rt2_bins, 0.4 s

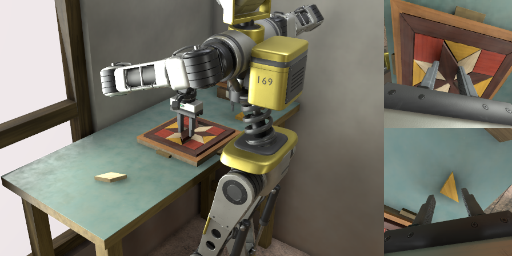R 218 -360 50, 0 0 -100, -76 -65 0, 54. L 271 -42 62, 0 0 -100, 100 -9 0, 38. Base. Camera -510 1144 782, 48 -75 -45, -84 -54 1

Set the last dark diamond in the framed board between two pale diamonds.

0 128 129 122 128 128 130 130 128 128 125 128 128 126 254 128 128 128
